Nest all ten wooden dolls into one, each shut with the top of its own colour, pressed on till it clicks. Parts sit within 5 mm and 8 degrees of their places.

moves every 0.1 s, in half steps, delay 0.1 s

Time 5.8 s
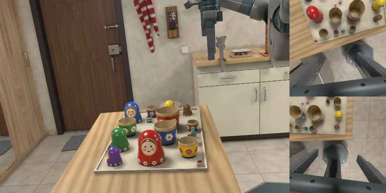C517 R571538630500600500525500597128e587485713 L558550535500600500525500597128e609469468

R503496502
L503496502
hold
B500500498
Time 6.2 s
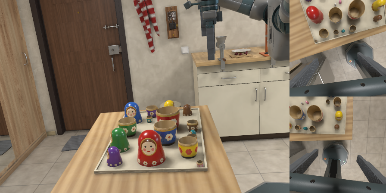C517 R571538630500600500525500597128e587484713 L558550535500600500525500597128e609469468

B500502489
B501504475
B501507458
B502508445
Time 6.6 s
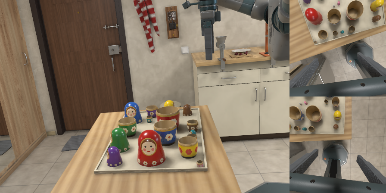C517 R572538634500600500529500596128e594484717 L555550540500600500529500596128e599469471

B502510434
B502511428
B502511426
B503511428
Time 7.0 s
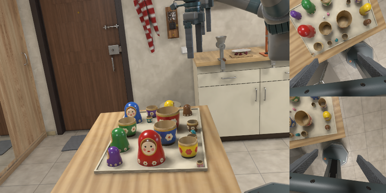C517 R577538651500600500547500588128e616484728 L542550561500600500547500588128e572468486

B502510434
R503498499 B501509444
B501506457
B501504473
